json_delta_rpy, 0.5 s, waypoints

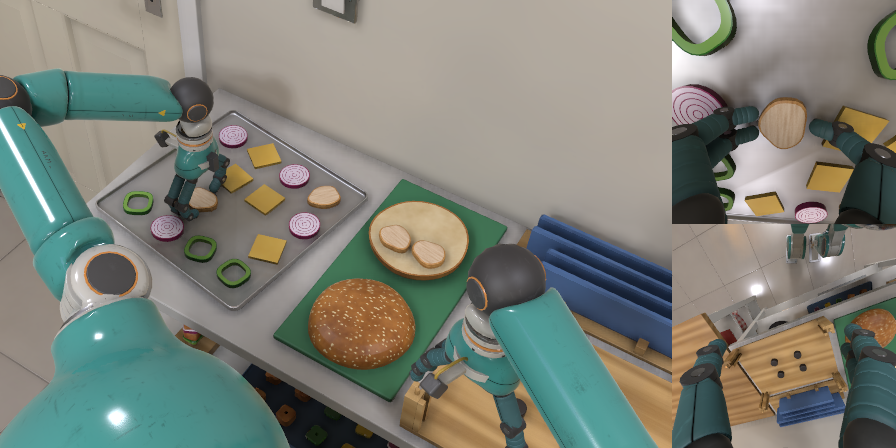R 323 -184 283, 0 0 -100, 0 100 0, 126, tips 0 -75 146, 12 74 147, -12 74 147. L 390 500 8, 0 0 -100, 95 30 1, 51, tips 0 35 133, 12 -33 134, -12 -34 134. Base. Camera -149 -472 1168, 44 50 -74, 78 -63 4

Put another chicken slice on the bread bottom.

{"right": {"position": {"x": 0.1, "y": 0.1, "z": 0.0}}, "left": {"position": {"x": 0.0, "y": -0.1, "z": -3.4}, "grip": 0.33, "thumb": {"thumb_x": 0.0, "thumb_y": -5.1, "thumb_z": -3.0}, "index": {"index_x": 0.0, "index_y": 4.3, "index_z": -3.8}, "middle": {"middle_x": 0.0, "middle_y": 3.7, "middle_z": -3.2}}}
